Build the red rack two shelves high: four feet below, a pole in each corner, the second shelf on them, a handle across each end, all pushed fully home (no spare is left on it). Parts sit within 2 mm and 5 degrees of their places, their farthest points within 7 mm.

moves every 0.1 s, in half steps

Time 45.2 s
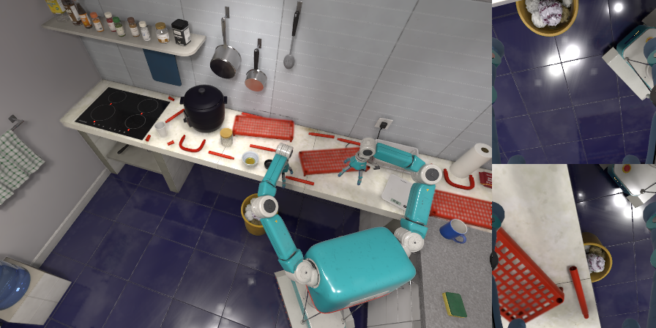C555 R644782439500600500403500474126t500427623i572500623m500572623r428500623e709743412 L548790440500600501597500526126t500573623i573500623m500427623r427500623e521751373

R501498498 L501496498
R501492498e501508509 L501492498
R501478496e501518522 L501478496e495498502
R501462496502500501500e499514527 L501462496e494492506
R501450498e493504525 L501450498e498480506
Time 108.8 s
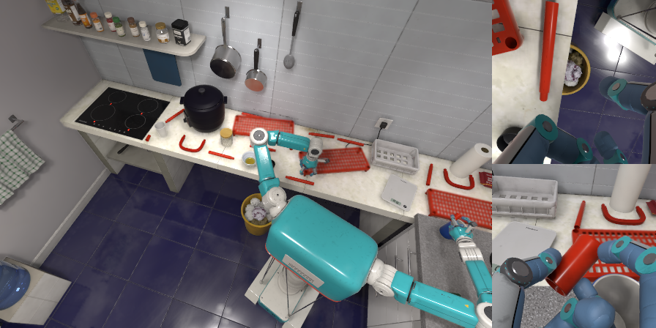C555 R757786373535533588561563452018t500477628i533500623m500508623r517500579e705745266 L590800454501600501560500420056t500535623i483500579m500465623r467500623e517747466

R532492494514518526500
R528492499514518526500e512530496
R528494503516518527500e514530503
R526494505516516527500e511528504
R523494506515516529500e512536502
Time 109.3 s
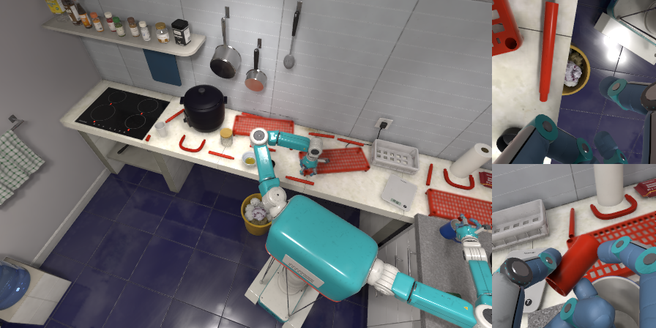C555 R764785373541530586534582455018t500477628i533500623m500508623r517500579e708752265 L590800454501600500560500420056t500535623i483500579m500465623r467500623e517747466

R521496507515516531500e512538502
R519496511515514531500e514542507
R518496515515514531500
R515496518515514531500
R510498520514512528500
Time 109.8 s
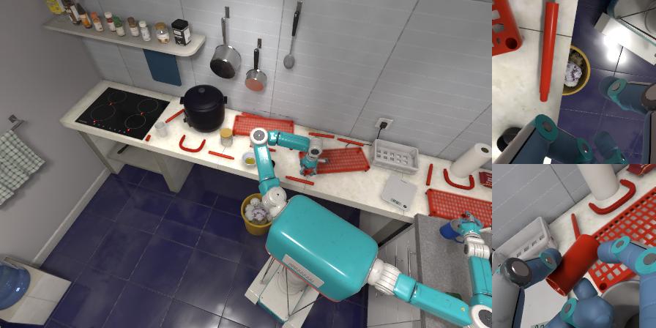C555 R769785377543530585506593464018t500477628i533500623m500508623r517500579e711764268 L590800454501600500560500420056t500535623i483500579m500465623r467500623e517747466

R506498513509508518500
hold
R498496499
R498496499500500500500
R498498499
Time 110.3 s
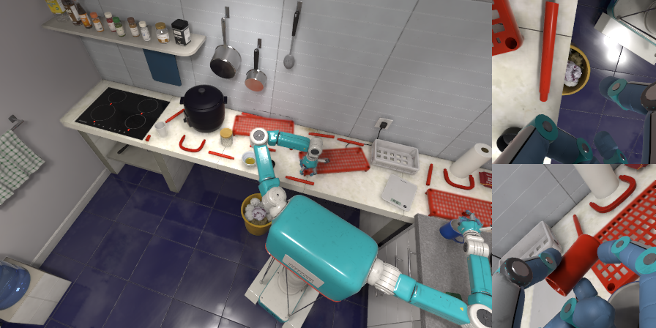C555 R770785379544530585497595468018t500477628i533500623m500508623r517500579e713767269 L590800454501600500560500420056t500535623i483500579m500465623r467500623e517747466

R500498500501500503500
R501498511504504512500
R500500523510510525500
R502502532512512532500
R498504537512510532500
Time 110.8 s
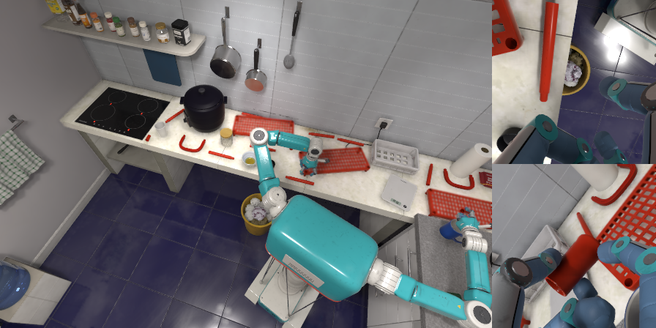C555 R770786385543533584476594476018t500477628i533500623m500508623r517500579e715773273 L590800454501600500560500420056t500535623i483500579m500465623r467500623e517747466

R492504542512510532500
R489506545512510534500
R485506550511508536500
R481508555511508536500
R478510558510508533500
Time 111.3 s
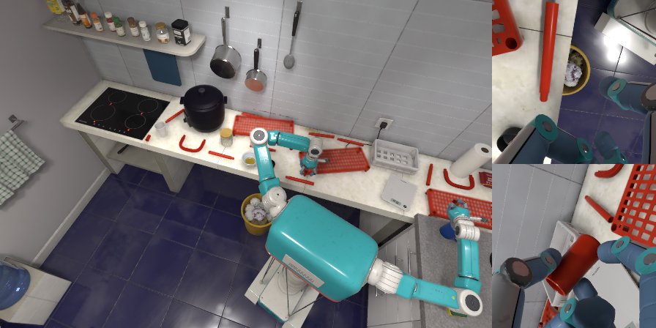C555 R766789399538537585445583488018t500477628i533500623m500508623r517500579e719784286 L590800454501600500560500420056t500535623i483500579m500465623r467500623e517747466

R470512562507508534500
R464514566507506534500
R461514571507506534500
R456518574507506536500
R449520575505506535500e497518571
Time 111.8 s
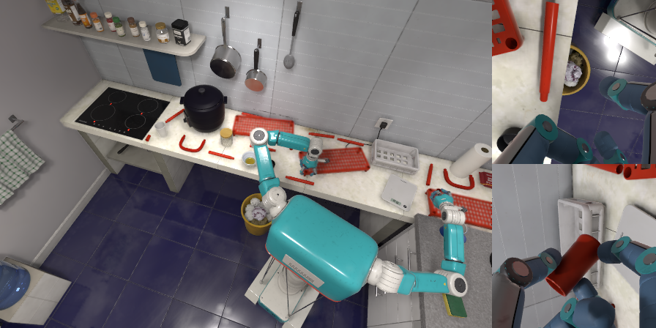C555 R755794419529543585420560497018t500477628i533500623m500508623r517500579e719792304 L590800454501600500560500420056t500535623i483500579m500465623r467500623e517747466

R443522578501504534500
R437522578502504532500
R436524575500504532500
R435526573498504529500
R431528571497504527500
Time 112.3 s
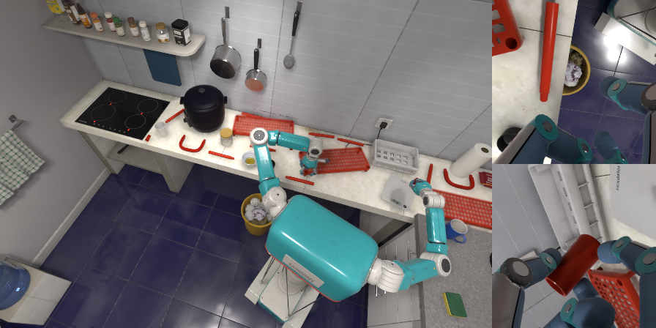C555 R738802440518551584406534500018t500477628i533500623m500508623r517500579e716797325 L590800454501600500560500420056t500535623i483500579m500465623r467500623e517747466

R427530570498504525500
R427530566496504524500
R425532563495504521500
R424534561495504520500
R423538558494504517500
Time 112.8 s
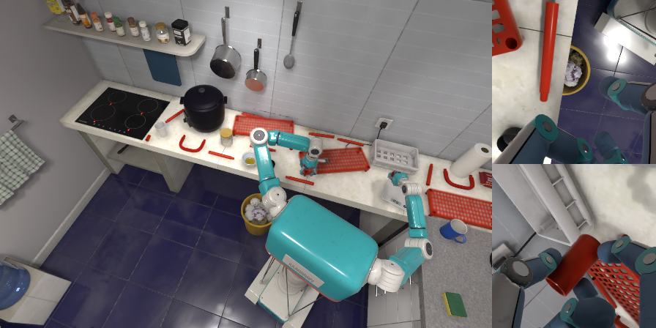C555 R717812459510557581401513502018t500477628i533500623m500508623r517500579e707801344 L590800454501600500560500420056t500535623i483500579m500465623r467500623e517747466

R422542554495504515500
R424544550493504514500
R427550545494506513500
R434556538494506511500
R448558529495504507500
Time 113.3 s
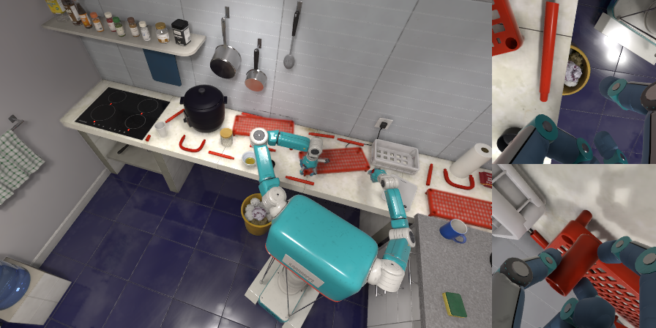C555 R697827472506563577400502506018t500477628i533500623m500508623r517500579e694805357 L590800455501600500560500420056t500535623i483500579m500465623r467500623e517747466

R464556519497502503500
R480546510
R490530503
R496514499
hold
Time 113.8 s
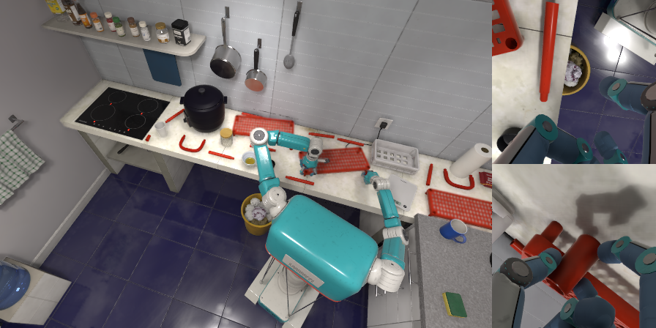C555 R694836474506564577400501507018t500477628i533500623m500508623r517500579e688808360 L590800454501600500560500420056t500535623i483500579m500465623r467500623e517747466

hold
R499498497498500495500
R497502497495502490500
R495504496492500487500
R494508494491500484500
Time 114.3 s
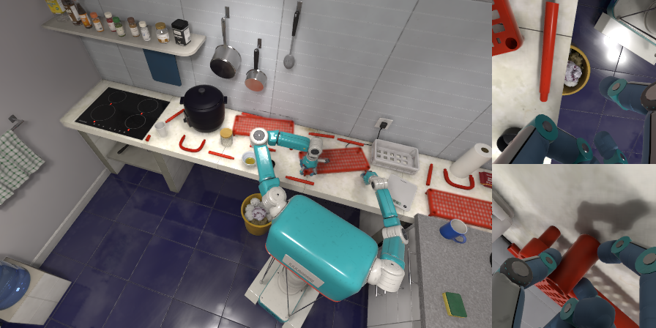C555 R693838473511567573401509507018t500477628i533500623m500508623r517500579e688807361 L590800454501600500560500420056t500535623i483500579m500465623r467500623e517747466

R496508494494500487500
R498504495496500492500
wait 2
R498496499
hold
R498498499
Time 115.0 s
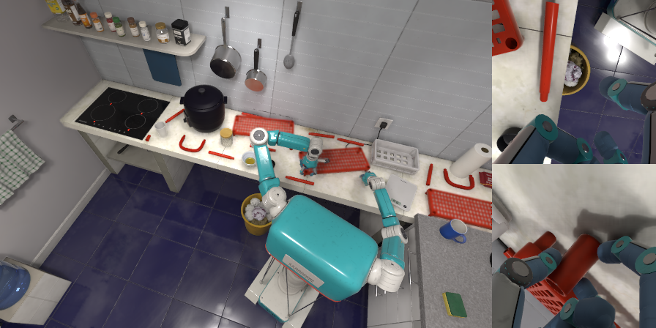C555 R693839473515568572401514507018t500477628i533500623m500508623r517500579e687807361 L590800454501600500560500420056t500535623i483500579m500465623r467500623e517747466

R499502497
R499504497
hold
hold
hold
Rt500495499m500504500
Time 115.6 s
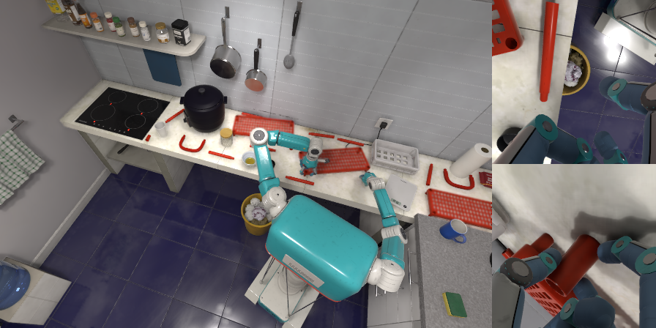C555 R693840473515568572401514507018t500477628i533500623m500508623r517500579e687808361 L590800454501600500560500420056t500535623i483500579m500465623r467500623e517747466

hold
Rt500495499
Rt500495498m500504500
Rt500495498m500504500
Rt500495498m500504500
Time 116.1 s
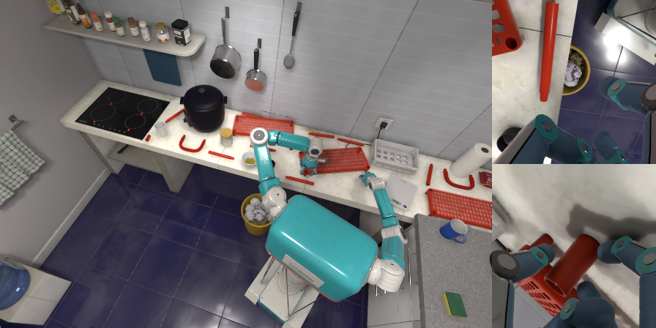C555 R693840472515568572401514507030t500470625i533500623m500513623r517500579e687808361 L590800454501600500560500420056t500535623i483500579m500465623r467500623e517747466

Rt500495498m500504500
Rm500504500
Rm500504500
Rm500504500
Rm500504500
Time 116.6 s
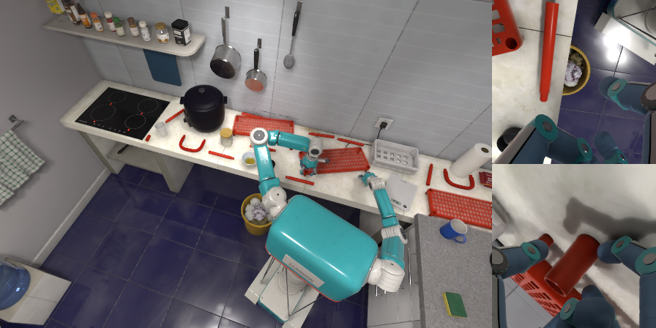C555 R693840472515568572401514507040t500465624i533500623m500519623r517500579e687808361 L590800454501600500560500420056t500535623i483500579m500465623r467500623e517747466

Rm500504500
R499494497m500504500
R498480495m500504500
R498462493m500505500
R498438493m500505500
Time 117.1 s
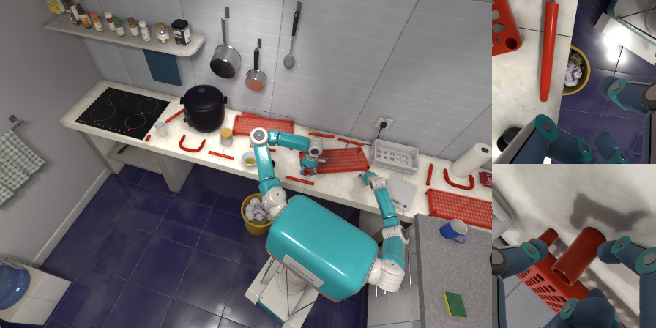C555 R693837472515568572401514507046t500465624i533500623m500524623r517500579e688807361 L590800454501600500560500420056t500535623i483500579m500465623r467500623e517747466

R499422491m500505500
R498412493m500506500
R498410495m500506500
R499420496m500506500
R501440498
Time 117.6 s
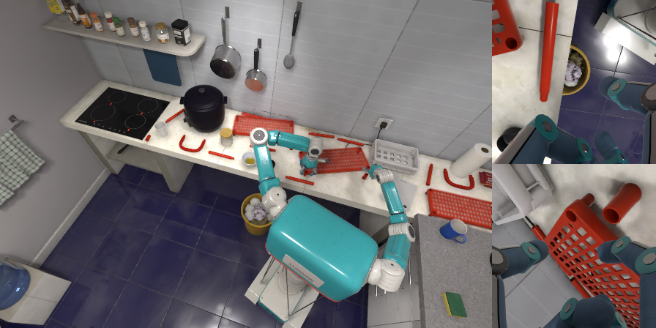C555 R693816470515568572401514507053t500465624i533500623m500531623r517500579e693799362 L590800454501600500560500420056t500535623i483500579m500465623r467500623e517747466

R501466498
hold
hold
hold
B500500498
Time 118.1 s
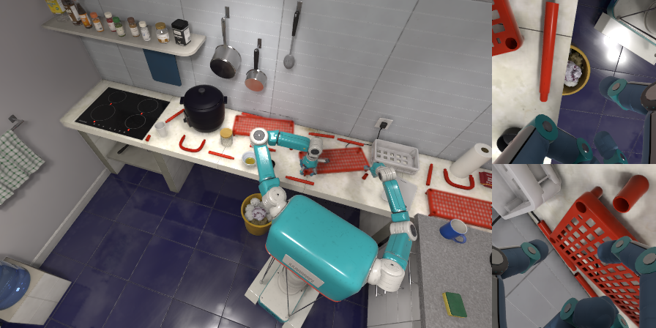C555 R693811470515568572401514507056t500465624i533500623m500534623r517500579e693797363 L590800454501600500560500420056t500535623i483500579m500465623r467500623e517747466

B498500492
B496500481
B495500470
R499494496 B494499462
L503498499 B492498454
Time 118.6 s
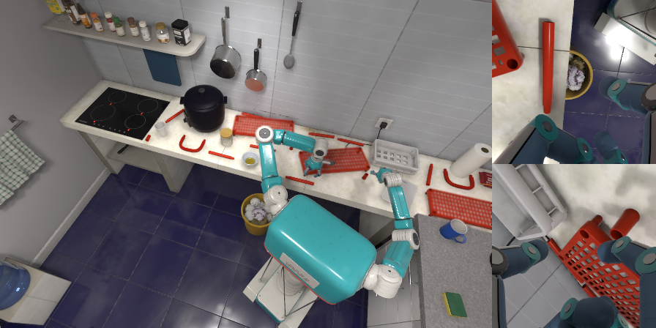C555 R701811458521568570402514516056t500465624i533500623m500534623r517500579e692797353 L598800452501600500553500415056t500535623i483500579m500465623r467500623e525747469

R501498498 B490497445
R501498498 B489495437
B489493429
B488492420
R503498499500502500500 B487490411
